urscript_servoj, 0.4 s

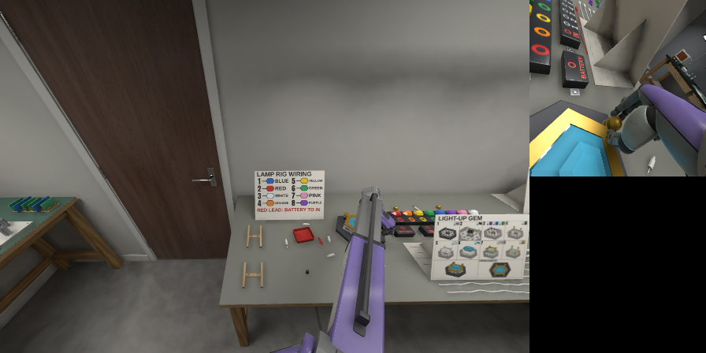R joints 43 85 251 -36 -94 103, 497 -573 938, 0 1 -100, -83 -56 0, 22, tips 14 28 122, 24 65 123, 6 66 123, -8 29 65, -18 31 56. Torso joints 706. Base. Camera 42 151 1703, 80 -17 -57, -21 -98 0
servoj([0.7552, 1.4798, 0.251, -0.6256, -1.6326, 1.7966])
rq_move(194)
set_thumb([0.014, 0.028, 0.122])
set_index([0.024, 0.065, 0.123])
set_middle([0.006, 0.066, 0.123])
set_ring([-0.008, 0.029, 0.065])
set_little([-0.018, 0.031, 0.056])
set_torso([0.706])
set_base([0.000, 0.000, 0.0000])

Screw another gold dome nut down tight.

servoj([0.8046, 1.4653, 0.160, -0.5495, -1.0724, 1.0327])
rq_move(174)
set_thumb([0.013, 0.025, 0.122])
set_index([0.024, 0.069, 0.123])
set_middle([0.006, 0.070, 0.123])
set_ring([-0.008, 0.029, 0.064])
set_little([-0.017, 0.031, 0.056])
set_base([0.000, 0.000, 0.0001])
